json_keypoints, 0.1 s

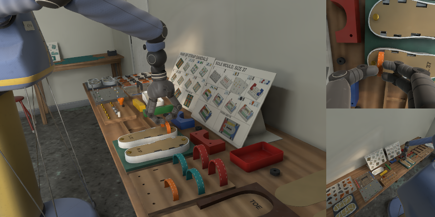R 714 -334 59, 3 1 -100, -96 -29 -3, 7, tips 0 -17 159, 15 13 160, -15 13 160. Base. Camera 672 -1404 474, 3 95 -32, 99 -7 -9
{"arm": {"points": [710.1, -335.4, 179.2, 726.7, -329.8, 59.7, 700.4, -337.7, 58.8], "thumb": [0.0, -16.9, 159.2], "index": [15.2, 13.0, 160.5], "middle": [-15.2, 13.1, 160.2]}, "base": [0.0, 0.0, 0.000]}

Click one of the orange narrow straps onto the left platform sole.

{"arm": {"points": [710.2, -335.2, 178.6, 723.4, -330.6, 59.0, 704.2, -336.4, 58.4], "thumb": [0.0, -3.9, 151.2], "index": [15.2, 3.0, 155.5], "middle": [-15.2, 3.1, 155.2]}}
